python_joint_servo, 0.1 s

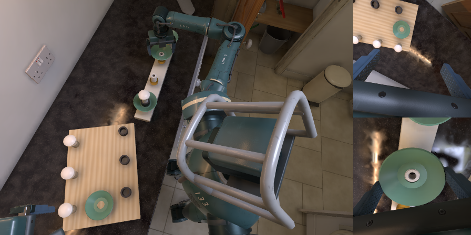R joints 74 124 -80 99 -83 86 63, 164 -644 115, -1 -2 -100, -100 -5 1, 108. L joints 152 5 -135 50 -24 110 -148, 447 102 476, 0 0 -100, 0 100 0, 110. Torso joints 421. Base. Camera 227 49 903, -11 -38 -92, -99 12 7
right.servo_j([1.292, 2.160, -1.388, 1.727, -1.454, 1.497, 1.095])
right.gripper.move(0.108)
left.servo_j([2.652, 0.082, -2.349, 0.881, -0.424, 1.921, -2.585])
left.gripper.move(0.110)
torso.move(0.421)
base.move(0.000, 0.000, 0.000)

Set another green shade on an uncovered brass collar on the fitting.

right.servo_j([1.291, 2.159, -1.397, 1.727, -1.455, 1.488, 1.095])
right.gripper.move(0.105)
